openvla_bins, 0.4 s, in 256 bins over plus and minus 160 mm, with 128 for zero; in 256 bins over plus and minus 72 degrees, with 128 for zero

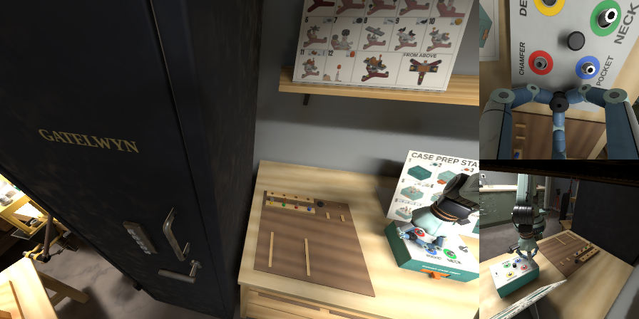R 597 274 628, 0 76 65, -52 55 -65, 21, tips 0 -19 132, 16 9 132, -16 9 132. Base. Camera 1567, 0 -76 -65

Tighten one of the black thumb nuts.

128 127 128 128 128 128 48 128 121 131 136 132 132 120 133 132 128 128 128
